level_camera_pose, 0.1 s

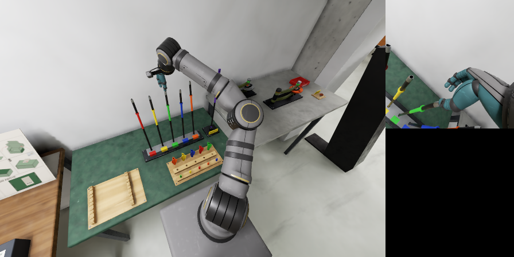R -134 383 577, 0 100 0, -44 0 90, 26, tips 13 20 104, 20 59 105, 5 60 105. Base. Camera 825, 0 76 65, 100 0 0
R467596394500600500456500590026t500500500i500500500m500500500 B500500500

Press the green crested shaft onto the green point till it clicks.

R467596395500600500456500590031t500495501m499500501
